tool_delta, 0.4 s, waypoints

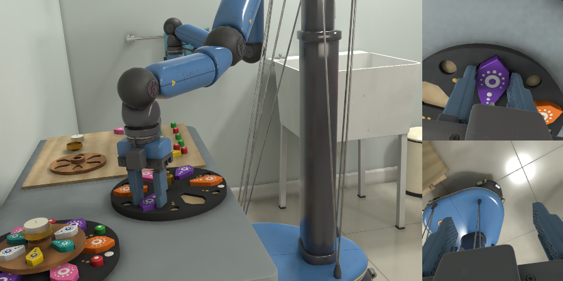R -152 328 1831, 0 100 0, 14 0 99, 94. L -145 376 843, 0 100 0, -94 0 33, 41. Base. Camera 1207, -2 30 95, 100 6 0

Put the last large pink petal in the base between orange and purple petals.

R500500500 L500500501500500500513 B500500500
